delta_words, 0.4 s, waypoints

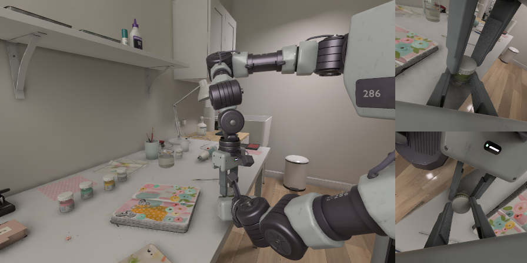R 97 296 557, 0 100 0, -73 0 -69, 37. L 96 323 563, -13 32 94, 99 0 14, 36. Camera 339, 0 18 98, 100 0 0

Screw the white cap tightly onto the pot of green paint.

R down 1 away 1 cw 53 close 37 L right 1 tipaway 0 close 36
